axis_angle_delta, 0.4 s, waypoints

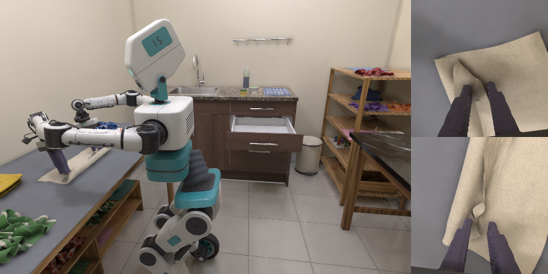R 516 -142 812, -24 1 -97, 96 14 -24, 26. L 523 127 810, -24 0 -97, 95 -21 -24, 26. Base. Camera -286 1062 1351, 13 -93 -35, -99 -13 -2

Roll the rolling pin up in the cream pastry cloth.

right position: 0.3 -0.1 0.8; rotation: 0.12 -0.98 -0.17 0.7; gripper: 3.3
left position: 0.4 0.0 1.0; rotation: 0.28 -0.95 -0.12 0.9; gripper: 3.3
base: 0.0 0.0 0.0
